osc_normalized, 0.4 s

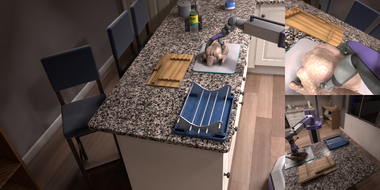R 831 -104 86, -5 25 -97, 98 19 0, 93, tips 13 -4 123, 21 110 114, 4 105 123, -12 107 119, -28 101 98. Base. Camera 28 1486 1072, 57 -57 -59, -77 -61 -16

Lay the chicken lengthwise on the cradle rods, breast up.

[0.009, -0.053, 0.044, 0.159, 0.019, -0.001, -0.74, 0.000, 0.000, 0.000, 0.000, 0.000, 0.000, 0.000, 0.000, 0.000, 0.000, 0.000, 0.000, 0.000, 0.000, 0.000, 0.000, 0.000, 0.000]
